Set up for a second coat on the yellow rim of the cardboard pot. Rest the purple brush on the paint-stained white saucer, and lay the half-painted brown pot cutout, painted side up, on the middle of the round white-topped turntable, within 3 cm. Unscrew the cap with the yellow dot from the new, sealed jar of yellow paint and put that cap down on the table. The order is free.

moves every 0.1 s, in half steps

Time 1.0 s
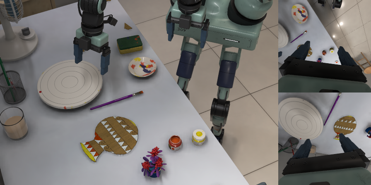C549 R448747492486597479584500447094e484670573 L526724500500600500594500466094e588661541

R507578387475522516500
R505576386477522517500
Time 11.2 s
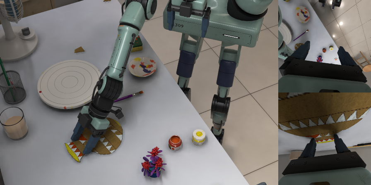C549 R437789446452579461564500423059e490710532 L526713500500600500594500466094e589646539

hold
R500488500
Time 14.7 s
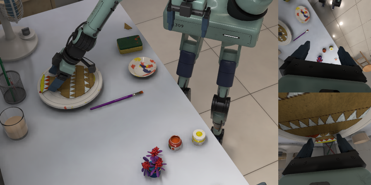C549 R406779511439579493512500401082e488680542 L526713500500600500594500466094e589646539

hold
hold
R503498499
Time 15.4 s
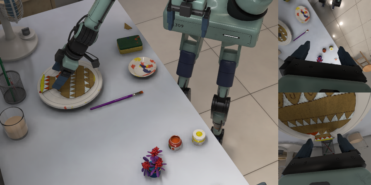C549 R413773509445583492515500401082e488674546 L526713500500600500594500466094e589646539

R615490469506484465500e470454557
R623500466507484463500e475470543
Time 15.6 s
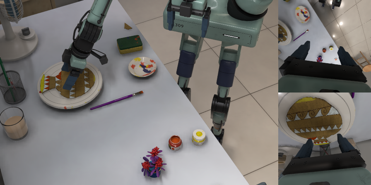C549 R423772506455589491520500402082e485669552 L526713500500600500594500466094e589646539

R625508466508482461500e482484527
R627512467508484461500e484494516
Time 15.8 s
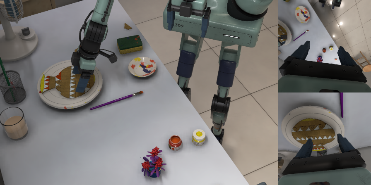C549 R435773503466594491525500403082e484667555 L526713500500600500594500466094e589646539

R626514468510484462500e487504506
R623520469512484463500
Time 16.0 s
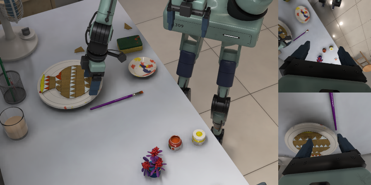C549 R446774500477597493529500404082e482667555 L526713500500600500594500466094e589646539

R616530474512484463500
R604538474511486465500
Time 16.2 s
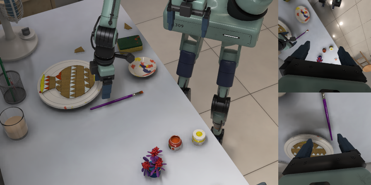C549 R456777498488599496534500406082e482669555 L526713500500600500594500466094e589646539

R582548482509488473500
R556554486507490479500
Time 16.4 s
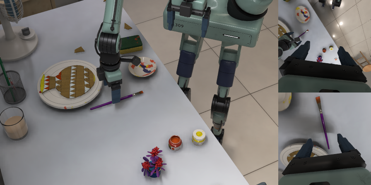C549 R463781496496600498538500407082e481672552 L526713500500600500594500466094e589646539

R531552495
R513542498
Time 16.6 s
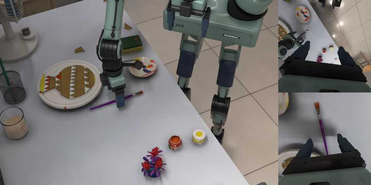C549 R466786496500600500539500408082e480676550 L526713500500600500594500466094e589646539

R503524499
hold
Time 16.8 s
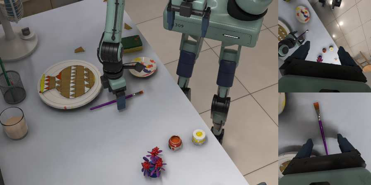C549 R466788496500600500539500408082e480678549 L526713500500600500594500466094e589646539

R498502499
hold
hold
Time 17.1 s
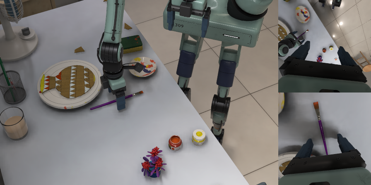C549 R466788496500600500539500408082e479678549 L526713500500600500594500466094e589646539

R498512503500500500460
R497524505500502500460
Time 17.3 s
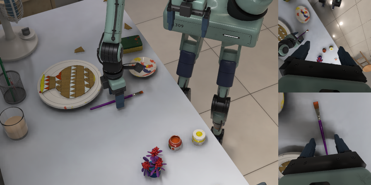C549 R466789496500600500539500408048e479678549 L526713500500600500594500466094e589646539

R499524506502502501466
hold
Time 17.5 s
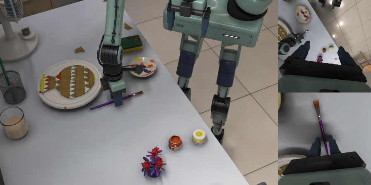C549 R466791497500600500538500408030e479680548 L526713500500600500594500466094e589646539

R500502500500500500500
hold
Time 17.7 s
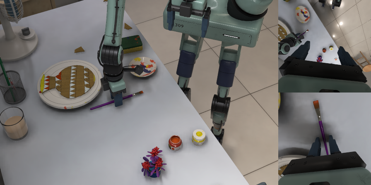C549 R466791497500600500538500408030e479680548 L526713500500600500594500466094e589646539

hold
hold
hold
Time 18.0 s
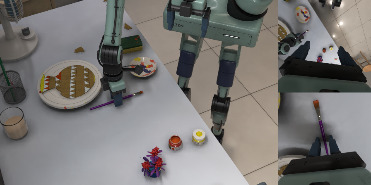C549 R465791497500600500538500408030e479680548 L526713500500600500594500466094e589646539

R500500500500500500470
hold
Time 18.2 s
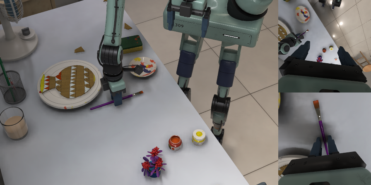C549 R466791497500600500538500408010e479680548 L526713500500600500594500466094e589646539

hold
hold
R505492499
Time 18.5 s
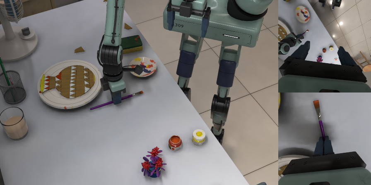C549 R465791497500600500538500408007e479680548 L526713500500600500594500466094e589646539

R514476496
R517458494
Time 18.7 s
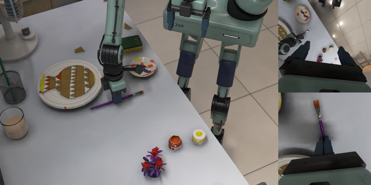C549 R466790496500600500538500408007e480679548 L526713500500600500594500466094e589646539

R512446495
R505444499
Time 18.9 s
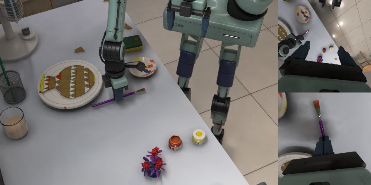C549 R468785496500600500538500408007e481676549 L526713500500600500594500466094e589646539

R500448500
R500462500
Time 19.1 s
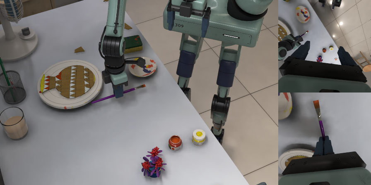C549 R468780496500600500538500408007e481673551 L526713500500600500594500466094e589646539

R500478500
hold
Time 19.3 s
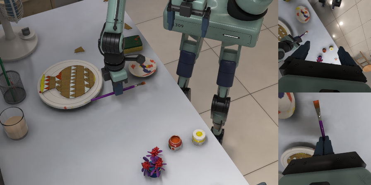C549 R468778496500600500538500408007e482672552 L526713500500600500594500466094e589646539

hold
hold
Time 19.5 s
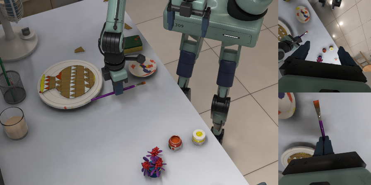C549 R468778496500600500538500408007e482671552 L526713500500600500594500466094e589646539

R512500523500504500500
R525500549500512500500
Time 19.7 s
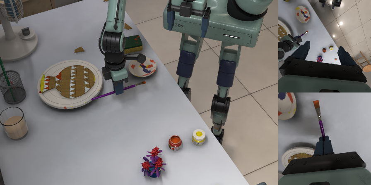C549 R469778498500600500537500407007e482671552 L526713500500600500594500466094e589646539

R542500577500518500500
R550500593500524500500
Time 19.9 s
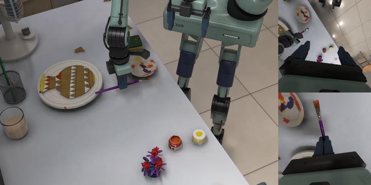C549 R473778505500600500532500405007e483667555 L526713500500600500594500466094e589646539

R556500603500526500500
R559500607500528500500
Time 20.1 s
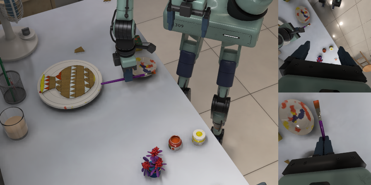C549 R478778514500600499524499403007e485662559 L526713500500600500594500466094e589646539

R556504603503526499500
R553512597503524499500
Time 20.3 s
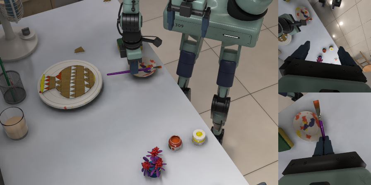C549 R483778523500600500515500401007e488657563 L526713500500600500594500466094e589646539

R544520580503522499500
R535526564500518500500
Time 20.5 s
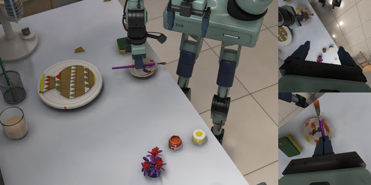C549 R487780530500600500509500400007e490655564 L526713500500600500594500466094e589646539

R521532540
R512532523500504500500
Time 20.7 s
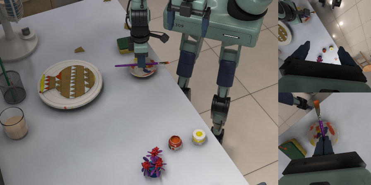C549 R488783534500600500506500400007e492655563 L526713500500600500594500466094e589646539

R505522507
hold
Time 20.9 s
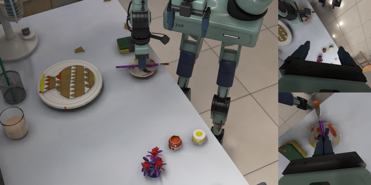C549 R489785535500600500506500400007e492656561 L526713500500600500594500466094e589646539

R500502500
hold
hold
